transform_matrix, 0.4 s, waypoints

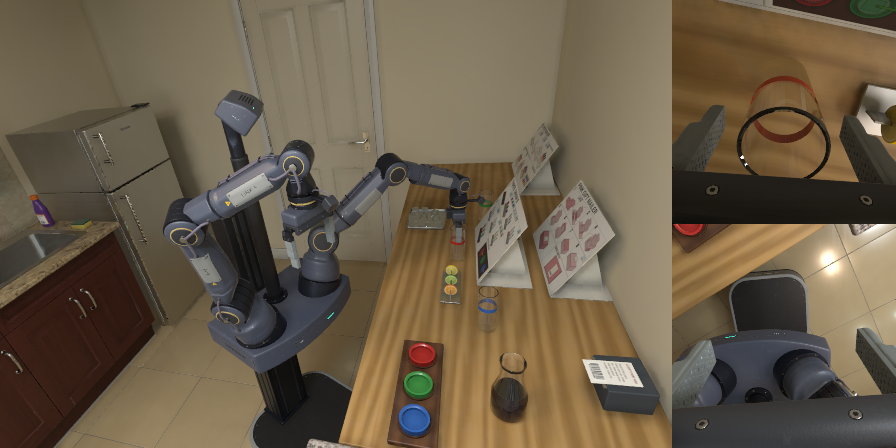R 359 -114 505, 0 0 -100, 0 -100 0, 110. L 351 672 126, 0 1 -100, 50 -87 -1, 89. Base. Camera 952 -629 991, -62 62 -48, 75 64 -13
right matrix: 1.000 0.000 -0.002 0.359 0.000 -1.000 -0.001 -0.114 -0.002 0.001 -1.000 0.505; gripper: 0.110
left matrix: 0.867 0.499 -0.001 0.351 0.499 -0.867 0.007 0.672 0.003 -0.007 -1.000 0.126; gripper: 0.089
base: 0.000 0.000 0.000

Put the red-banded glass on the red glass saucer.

right matrix: 1.000 0.000 -0.001 0.359 0.000 -1.000 0.000 -0.114 -0.001 0.000 -1.000 0.505
left matrix: 0.867 0.499 0.000 0.351 0.499 -0.867 0.008 0.672 0.004 -0.007 -1.000 0.126; gripper: 0.052
